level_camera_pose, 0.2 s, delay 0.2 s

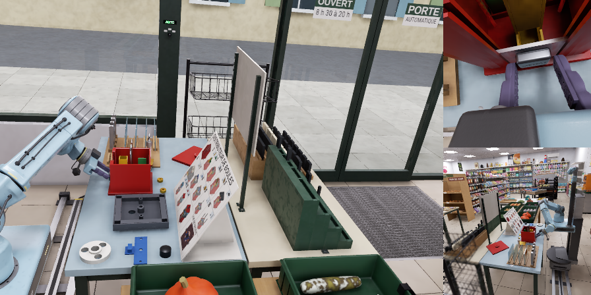R -390 770 1367, 78 61 14, 17 0 -99, 42. Base. Camera 1625, 4 42 91, 100 -9 0
R402693592578561514517500401042 B500500500

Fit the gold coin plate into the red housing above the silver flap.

R401680592
